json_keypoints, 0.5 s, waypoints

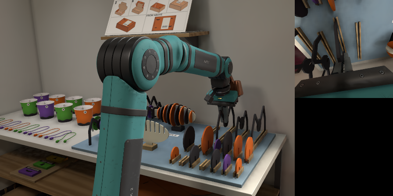R 812 5 96, 26 0 -97, -2 100 0, 4. Camera -346 -433 475, 80 56 -22, 56 -83 -6
{"arm": {"points": [781.3, 4.7, 211.7, 812.4, -7.1, 95.7, 811.8, 17.3, 95.7]}}

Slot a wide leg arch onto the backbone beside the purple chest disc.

{"arm": {"points": [765.6, 30.6, 305.0, 797.1, 21.1, 189.1, 796.5, 41.1, 189.1]}}
